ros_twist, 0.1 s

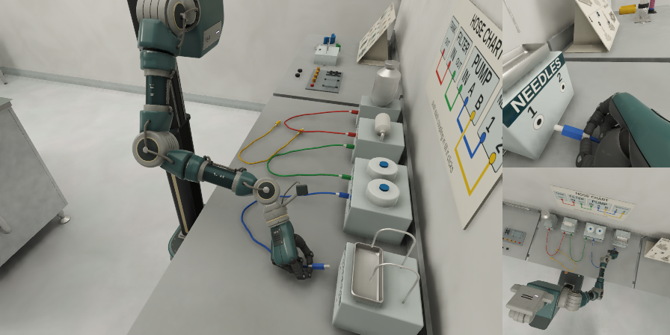R 546 -456 18, 70 1 -71, 1 -100 -1, 0, tips 17 37 106, 19 54 108, 6 45 63, -11 43 55, -22 42 51. Base. Camera 544 -885 687, -25 73 -64, 95 32 -2

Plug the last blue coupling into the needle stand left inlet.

twist: {linear: {x: 0.058, y: 0.000, z: 0.002}, angular: {x: 0.02, y: -0.21, z: 0.00}}
gripper: {position: 0.000}
thumb: {thumb_x: 0.000, thumb_y: 0.000, thumb_z: 0.000}
index: {index_x: 0.000, index_y: 0.000, index_z: 0.000}
middle: {middle_x: 0.000, middle_y: 0.000, middle_z: 0.000}
ring: {ring_x: 0.000, ring_y: 0.000, ring_z: 0.000}
little: {little_x: 0.000, little_y: 0.000, little_z: 0.000}
cmd_vel: {linear: {x: 0.000, y: 0.000}, angular: {z: 0.00}}
